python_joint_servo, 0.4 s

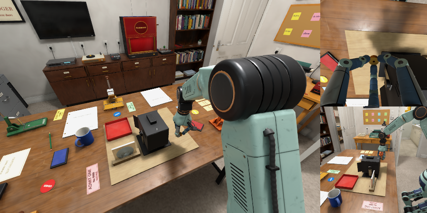R joints 17 17 102 5 51 -82, 439 -137 886, 0 1 -100, 47 88 1, 20, tips 0 -18 146, 17 9 146, -14 9 146. Torso joints 167. Base. Camera 58 172 1431, 72 -35 -60, -43 -90 0
arm.servo_j([0.304, 0.294, 1.777, 0.087, 0.893, -1.434])
arm.gripper.move(0.020)
arm.move_thumb(0.000, -0.018, 0.146)
arm.move_index(0.017, 0.009, 0.146)
arm.move_middle(-0.014, 0.009, 0.146)
torso.move(0.167)
base.move(0.000, 0.000, 0.000)

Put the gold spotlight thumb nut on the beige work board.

arm.servo_j([0.307, 0.425, 1.836, 0.094, 0.701, -1.391])
arm.gripper.move(0.005)
arm.move_thumb(0.000, -0.011, 0.143)
arm.move_index(0.009, 0.004, 0.142)
arm.move_middle(-0.008, 0.005, 0.143)
